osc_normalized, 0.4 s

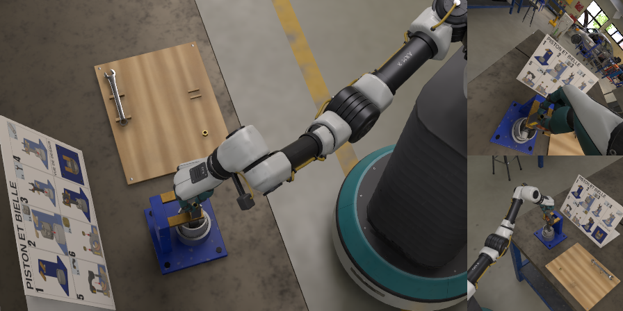R 729 -324 231, 0 0 -100, 81 -59 0, 0, tips 7 37 125, 24 53 125, 7 45 70, -10 41 62, -21 40 56. Base. Camera 1172 133 1751, -34 -28 -90, -67 74 3

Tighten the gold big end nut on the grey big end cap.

[0.000, 0.000, 0.000, 0.000, 0.000, 0.000, 1.00, 0.018, 0.002, -0.008, -0.020, 0.003, -0.002, 0.000, 0.000, 0.000, 0.000, 0.000, 0.000, 0.000, 0.000, 0.000, 0.000, 0.000, 0.000]
